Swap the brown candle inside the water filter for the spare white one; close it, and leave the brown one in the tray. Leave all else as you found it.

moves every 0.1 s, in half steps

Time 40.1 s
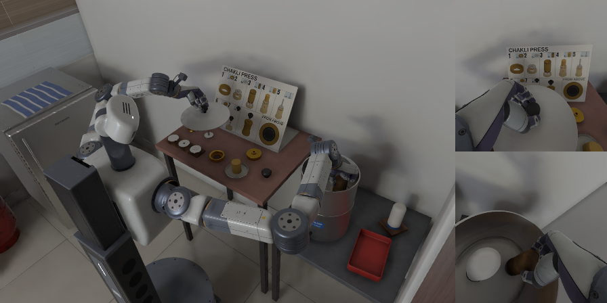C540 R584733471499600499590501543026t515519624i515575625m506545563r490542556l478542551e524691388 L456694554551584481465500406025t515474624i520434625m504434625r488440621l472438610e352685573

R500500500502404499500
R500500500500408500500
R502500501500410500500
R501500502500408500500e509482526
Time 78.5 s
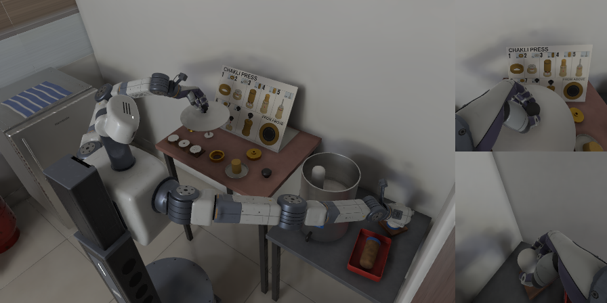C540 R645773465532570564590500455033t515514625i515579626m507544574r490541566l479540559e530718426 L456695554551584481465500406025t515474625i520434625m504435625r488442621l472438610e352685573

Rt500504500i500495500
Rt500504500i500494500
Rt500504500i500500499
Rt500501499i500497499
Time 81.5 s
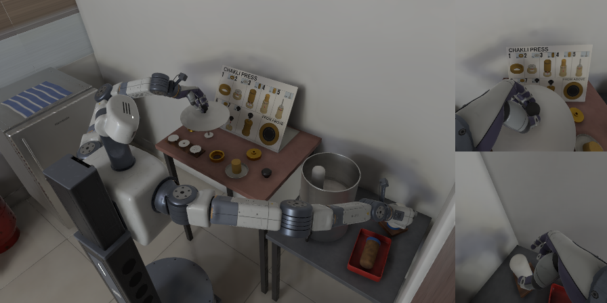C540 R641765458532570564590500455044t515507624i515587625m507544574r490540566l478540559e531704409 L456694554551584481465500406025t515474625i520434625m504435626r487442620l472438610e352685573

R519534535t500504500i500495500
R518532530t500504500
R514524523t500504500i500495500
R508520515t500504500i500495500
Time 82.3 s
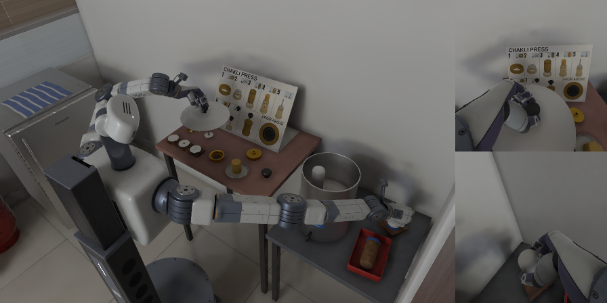C540 R645773465532570564590500455030t515515624i515576626m507544574r490540566l478540559e530718427 L456695554551584481465500406025t515474625i520434625m504435626r487442620l472438610e352685573

Rt500504500i500501500
Ri500495499
Rt501511498i502486498m500500498r500500498l501500499
Rt501519496i502479495m500500497r500500497l501500497
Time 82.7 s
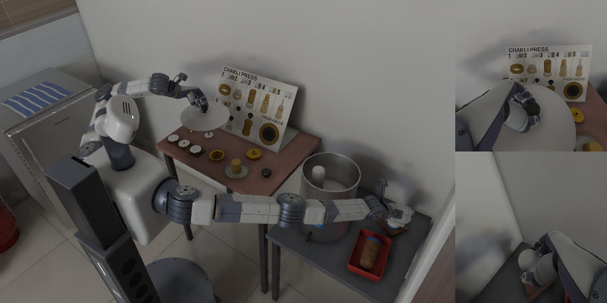C540 R645773466532570564590500455029t515517625i515576625m507544574r490540566l478540559e530719428 L456695554551584481465500406025t515474625i520434625m504435626r487442620l472438610e352685573

Rt501521495i502478495m500500497
Rt501522496i502477495m500500497r500500497l501500498
Rt501522495i503478495m500500497r500500497l500500498
Rm500500497l500500498
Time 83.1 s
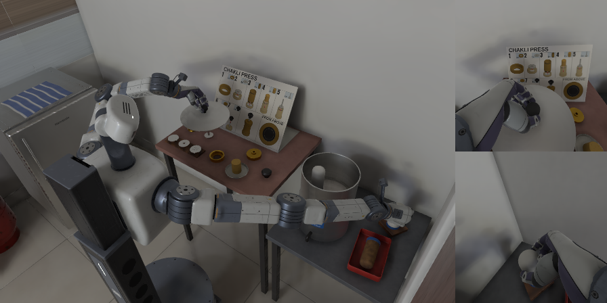C540 R645773466532570564590500455027t515517624i514574625m507544569r490540562l479540556e530719428 L456695555551584481465500406025t515474625i520434625m504435626r487442620l472438610e352685573

R500496500m500500497r500500497l500500498
R500482500
R500464500t502522495m500500497r500501497l500501498
R498444499500502500500
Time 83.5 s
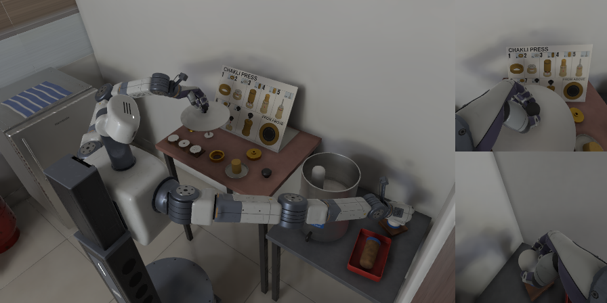C540 R645771466532570564590500456027t514518624i515574625m507544566r490540559l479540554e531715424 L457695555551584481465500406025t515474625i520434625m504435626r487442620l472438610e352685573

R496428499500504500500
R494416498500508500500m500501498r500501498l500501498
R492406498502512501500
R489388501502518501500
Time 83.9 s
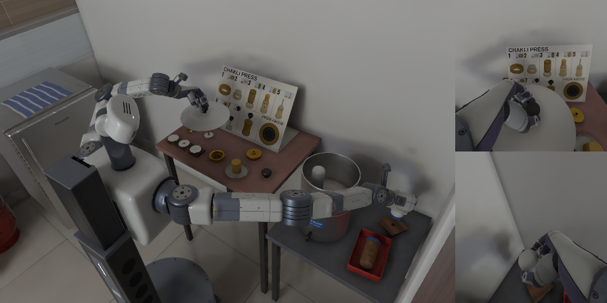C540 R645756466535570563588500452027t514518624i515574625m507545563r490541557l478541551e532701416 L456695555551584481465500406025t515474625i520434625m504435626r487442620l472438610e352685573

R487374502500520500500t503522495r499502499
R487366502501522498500
R487366502501522498500
R487366502500522500500e495448503
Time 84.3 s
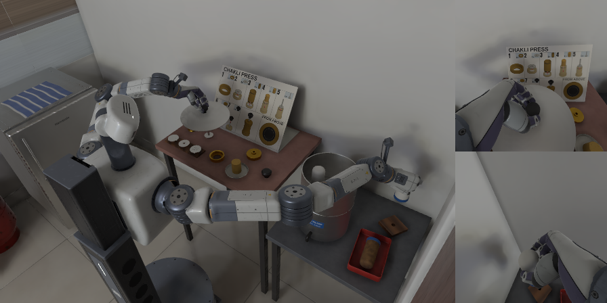C540 R643730466544569557579500439027t515518624i515574625m507545563r490543556l478542551e531690410 L456695555551584481465500406025t515474625i520434625m504435626r487442620l472438610e352685573

R484368504500522500500e496446513
R475370507500524500500e493448517
R462376508500526500500e492450514
R435398510500530500500
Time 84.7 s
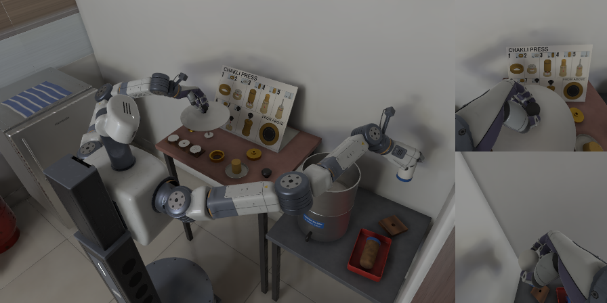C540 R638700466554569547566500425027t515518624i515574625m507545563r490543556l478542551e529679412 L456695555551584481465500406025t515474625i520434625m504435626r487442620l472438610e352685573

R405424512500534500500
R382460513500534500500
R373488515500532500500e492486479
R371506515499530502500e493488488
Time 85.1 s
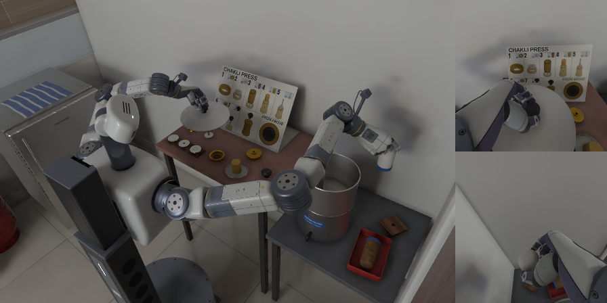C540 R615690468565569533546500411027t515518624i515574625m507545563r490543556l478542551e527674408 L456695554551584481465500406025t515474625i520434625m504435626r487442620l472438610e352685573

R373510515499530502500e496488499
R383512514499526502500e500492508
R400510513499522502500e500490515
R424508509499518502500e499490516
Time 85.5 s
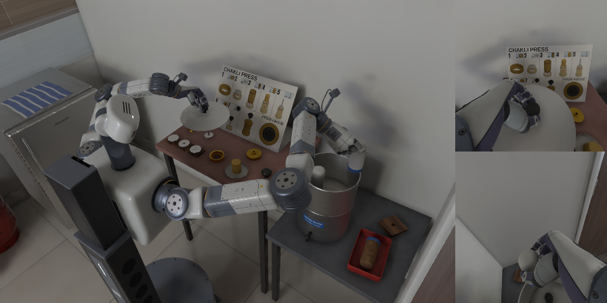C540 R592691470570569520528500404027t515518624i515574625m507545563r490543556l478542551e527672408 L456695555551584481465500406025t515474625i520434625m504435626r487442620l472438610e352685573

R448506508499512502500e500492515
R470504504
R489504501499502504500
hold
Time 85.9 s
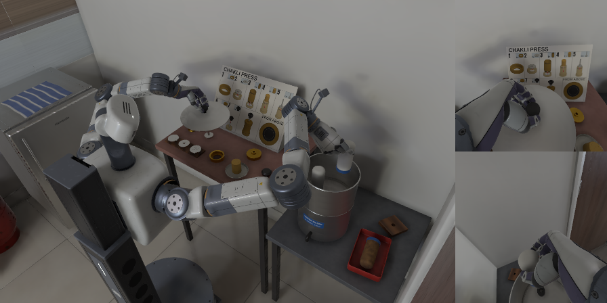C540 R584692471570569516522500403027t515518624i515574625m507545563r490543556l478542551e527671410 L456695555551584481465500406025t515474625i520434625m504435626r487442620l472438610e352685573

hold
hold
hold
R498498501
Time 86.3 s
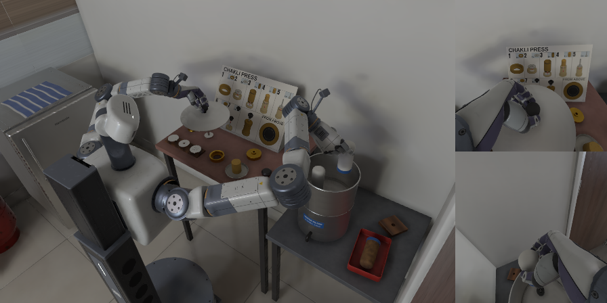C540 R585692471570570516522500402027t515518624i515574625m507545563r490543556l478542551e527671410 L456695555551584481465500406025t515474625i520434625m504435626r487442620l472438610e352685573

hold
hold
hold
R499518498
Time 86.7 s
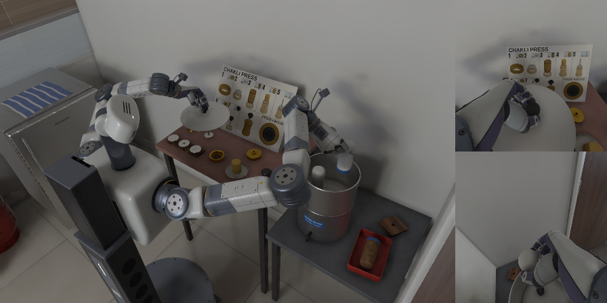C540 R584692471570570516522500402027t515518624i515574625m507545563r490543556l478542551e527671410 L456695555551584481465500406025t515474625i520434625m504435626r487442620l472438610e352685573

R499538496501500502500
R499562496
R501574496e506524493
R501588498e507524498
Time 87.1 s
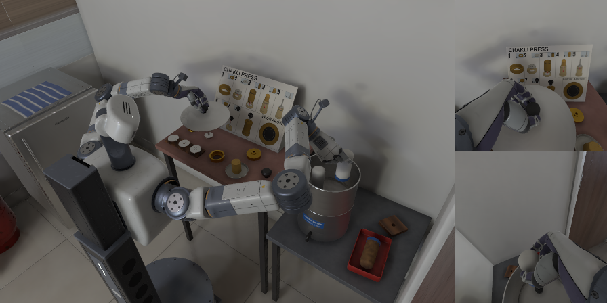C540 R584704471569570516522500402027t515518624i515574625m507545563r490543556l478542551e528675409 L456695554551584481465500406025t515474625i520434625m504435626r487442620l472438610e352685573

R498590499e506524500
R498586499
R498578499e508534502
R498558499e508540500
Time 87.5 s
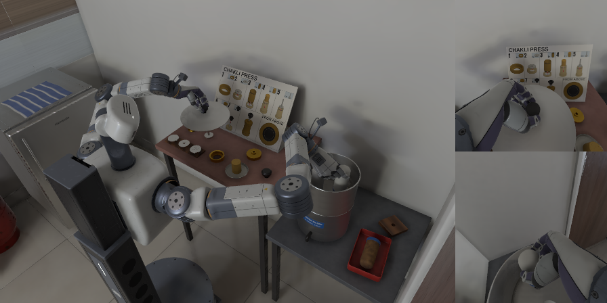C540 R584722471569570516522500402027t515518624i515574625m507545563r490543556l478542551e529681409 L456695555551584481465500406025t515474625i520434625m504435626r487442620l472438610e352685573

R498542499e508540502
R498520499e504528499
hold
hold
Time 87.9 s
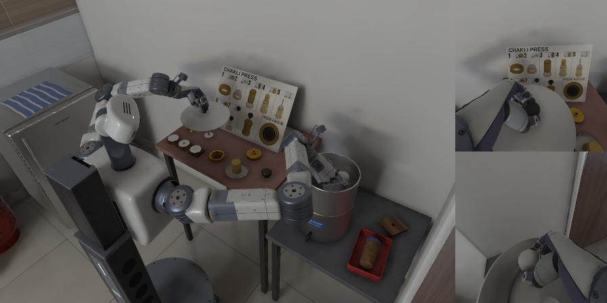C540 R584728471569570516522500402027t515518624i515574625m507545563r490543556l478542551e530687409 L456695554551584481465500406025t515474625i520434625m504435626r487442620l472438610e352685573

hold
R501498498
hold
R501502498
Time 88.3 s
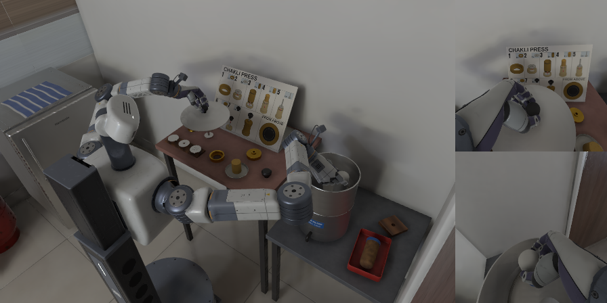C540 R585728470569570516522500402027t515518624i515574625m507545563r490543556l478542551e530687409 L456695554551584481465500406025t515474625i520434625m504435626r487442620l472438610e352685573

R498506499
R498508499
R498508499e502514501
R500510500e502516501
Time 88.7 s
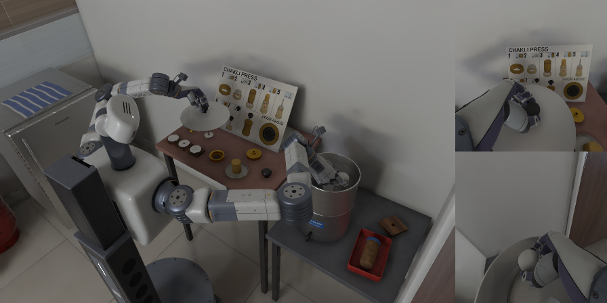C540 R584730470569570516522500402027t515518624i515574625m507545563r490543556l478542551e531689409 L456695555551584481465500406025t515474625i520434625m504435626r487442620l472438610e352685573

R501510498e502516501
R501508498
R499508498
R498506499
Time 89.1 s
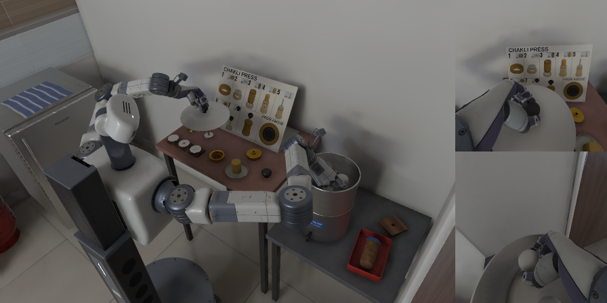C540 R584732470569570516522501403027t515517624i515574625m507545563r490543556l478542551e531691409 L456695555551584481465500406025t515474625i520434625m504435626r487442620l472438610e352685573

R500498500
hold
hold
hold
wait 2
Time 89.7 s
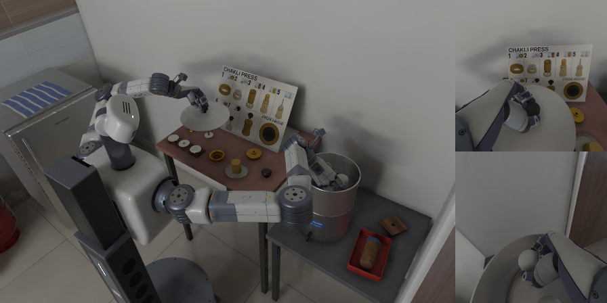C540 R584732470569570516522500402027t515518624i515574625m507545563r490543556l478542551e531691409 L456695555551584481465500406025t515474625i520434625m504435626r487442620l472438610e352685573

R501498498499498504500t503516497i502485497
R502498499497494512500t501505500i501496500
R504496499490488535500t500499500i500501500
R508494500484480556500t500497500i500503500
